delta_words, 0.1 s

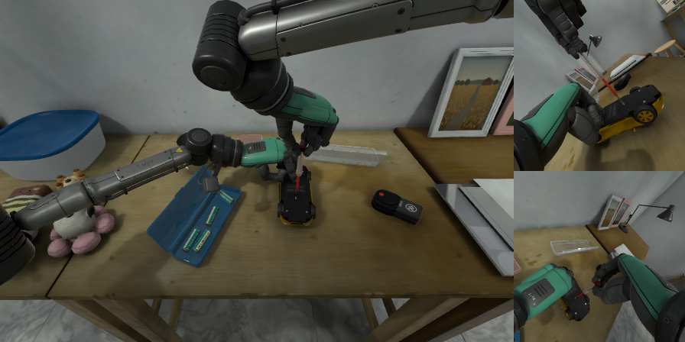R 72 239 324, 9 99 9, 90 -12 42, 2, tips 15 39 124, 24 57 126, 6 54 125, -10 43 56, -22 41 52. L 74 365 380, 59 80 6, -80 60 -5, 0, tips 21 -44 80, 17 -50 125, 6 -44 74, -10 -40 66, -22 -39 60. Base. Head 5 25. Camera 416, -2 67 74, 100 2 0

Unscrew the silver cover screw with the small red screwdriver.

R left 2 down 2 away 10 tipnear 4 cw 2 tipright 1 close 1t502509497i498491497m500499499r500500500l500500500 L down 2 away 1 tipaway 0t500501500i499497500m500500500r500500500l500500501 B500500500 E499500
